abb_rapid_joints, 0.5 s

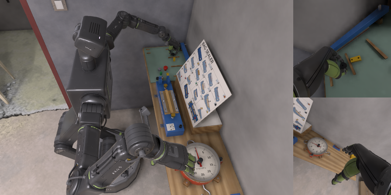R joints -10 99 63 93 97 -105 12, 343 -477 429, 0 0 -100, 100 0 0, 96, tips 15 -12 123, 21 106 124, 4 106 125, -13 107 122, -28 104 102. L joints 96 72 -122 72 97 -29 5, 532 541 19, 0 0 -100, -100 -9 0, 10, tips 15 -30 124, 15 -64 126, 7 -44 66, -9 -40 59, -21 -40 53. Torso joints 425. Base. Camera 233 -730 1095, 5 62 -79, 100 -5 3
T_ROB_R: MoveAbsJ [-9.9,99.1,63.0,93.2,97.3,-105.2,11.5], vmax, fine, tool0;
T_ROB_R: g_MoveTo 96.0;
T_ROB_R: Set_thumb [15.0,-12.0,123.1];
T_ROB_R: Set_index [21.1,105.6,124.2];
T_ROB_R: Set_middle [4.0,106.3,125.3];
T_ROB_R: Set_ring [-12.5,106.7,121.6];
T_ROB_R: Set_little [-28.1,104.4,102.2];
T_ROB_L: MoveAbsJ [96.2,71.6,-121.6,71.8,97.4,-29.4,5.2], vmax, fine, tool0;
T_ROB_L: g_MoveTo 9.8;
T_ROB_L: Set_thumb [15.0,-29.5,124.2];
T_ROB_L: Set_index [15.0,-64.3,125.6];
T_ROB_L: Set_middle [6.9,-44.3,66.2];
T_ROB_L: Set_ring [-9.5,-40.2,59.0];
T_ROB_L: Set_little [-21.1,-39.8,53.1];
Set_torso [425.4];
Set_base [0.0,0.0,0.0];

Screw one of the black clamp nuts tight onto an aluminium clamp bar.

T_ROB_L: MoveAbsJ [104.4,74.6,-121.7,87.3,76.4,-38.5,30.5], vmax, fine, tool0;
T_ROB_L: g_MoveTo 0.0;
T_ROB_L: Set_thumb [15.9,-37.4,122.3];
T_ROB_L: Set_index [15.7,-57.3,123.9];
T_ROB_L: Set_middle [6.8,-44.3,64.2];
T_ROB_L: Set_ring [-10.3,-41.5,57.3];
T_ROB_L: Set_little [-21.3,-41.4,51.2];
